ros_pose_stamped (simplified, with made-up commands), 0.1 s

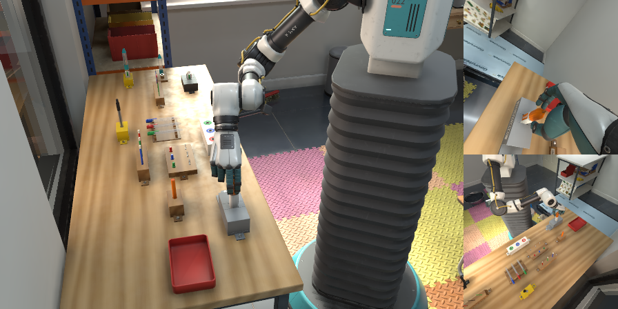R 415 -362 125, 1 1 -100, 92 39 1, 33, tips 15 23 124, 23 71 126, 6 71 125, -10 40 64, -22 39 58. Base. Camera 1201 -44 804, -76 -31 -57, -37 93 -1
pose: {position: {x: 0.4153, y: -0.3620, z: 0.1250}, orientation: {x: -0.554, y: -0.832, z: -0.006, w: 0.001}}
gripper: {position: 0.0334}
thumb: {thumb_x: 0.0150, thumb_y: 0.0225, thumb_z: 0.1242}
index: {index_x: 0.0234, index_y: 0.0711, index_z: 0.1256}
middle: {middle_x: 0.0060, middle_y: 0.0709, middle_z: 0.1253}
ring: {ring_x: -0.0095, ring_y: 0.0401, ring_z: 0.0639}
little: {little_x: -0.0217, little_y: 0.0395, little_z: 0.0580}
base: {forward: 0.0000, left: 0.0000, turn_left: 0.000}

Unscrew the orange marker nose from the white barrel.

pose: {position: {x: 0.4149, y: -0.3638, z: 0.1255}, orientation: {x: -0.726, y: -0.688, z: -0.006, w: -0.001}}
gripper: {position: 0.0333}
thumb: {thumb_x: 0.0152, thumb_y: 0.0222, thumb_z: 0.1242}
index: {index_x: 0.0234, index_y: 0.0709, index_z: 0.1252}
ring: {ring_x: -0.0095, ring_y: 0.0402, ring_z: 0.0649}
little: {little_x: -0.0217, little_y: 0.0395, little_z: 0.0593}
